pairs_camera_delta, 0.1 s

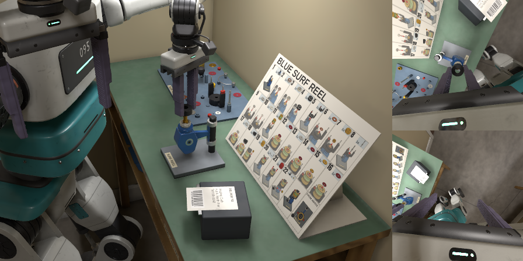R -204 -27 660, -1 82 57, -78 35 -52, 128. L -28 -61 1115, -1 82 57, -65 42 -63, 37. Base. Camera 757, 1 -83 -56

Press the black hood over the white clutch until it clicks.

R: position x=+0 y=+0 z=+0 | L: position x=+1 y=+2 z=+0 rotation rx=+0.0 ry=+0.1 rz=+0.0 grip=-10 | base forward=+0 left=+0 turn_left=+0.0
